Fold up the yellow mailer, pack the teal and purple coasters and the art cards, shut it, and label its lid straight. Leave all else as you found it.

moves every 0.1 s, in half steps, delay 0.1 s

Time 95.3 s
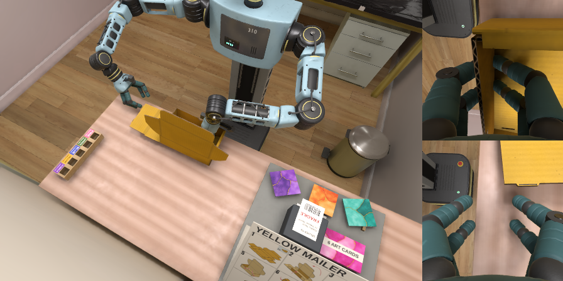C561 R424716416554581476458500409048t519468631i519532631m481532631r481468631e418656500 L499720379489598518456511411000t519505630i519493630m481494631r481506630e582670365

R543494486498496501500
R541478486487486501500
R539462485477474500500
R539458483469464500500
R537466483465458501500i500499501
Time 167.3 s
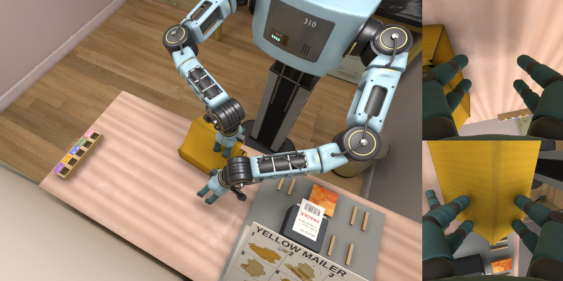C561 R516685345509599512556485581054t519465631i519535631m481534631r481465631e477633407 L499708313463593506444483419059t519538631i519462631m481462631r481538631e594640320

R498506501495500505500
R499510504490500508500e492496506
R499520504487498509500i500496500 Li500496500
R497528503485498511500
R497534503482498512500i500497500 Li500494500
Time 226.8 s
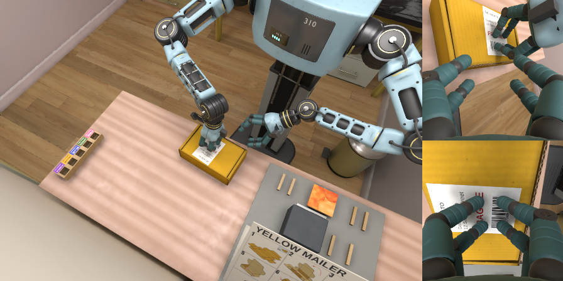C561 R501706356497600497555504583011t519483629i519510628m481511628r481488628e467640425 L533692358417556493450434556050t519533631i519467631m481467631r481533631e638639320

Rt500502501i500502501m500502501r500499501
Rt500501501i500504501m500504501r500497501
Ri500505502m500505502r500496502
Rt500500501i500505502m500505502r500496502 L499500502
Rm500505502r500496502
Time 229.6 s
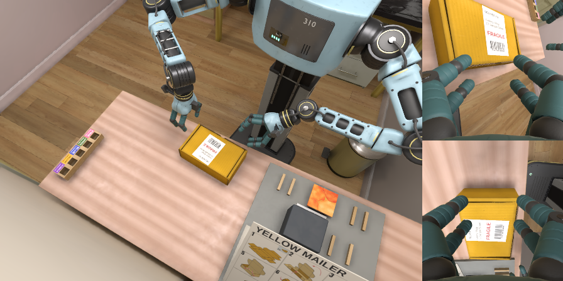C561 R478686371498600497555503583059t519462631i519537631m481537631r481463632e458629446 L533692358417556493450434556050t519533631i519467631m481467631r481533631e638640320

hold
hold
hold
hold
hold
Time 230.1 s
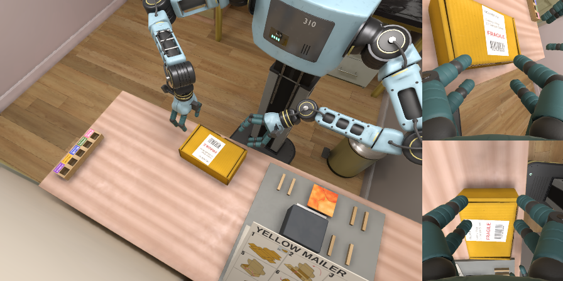C561 R478686371498600497555503583059t519462631i519537631m481537631r481463632e458629446 L533692358417556493450434556050t519533631i519467631m481467631r481533631e638640320

done
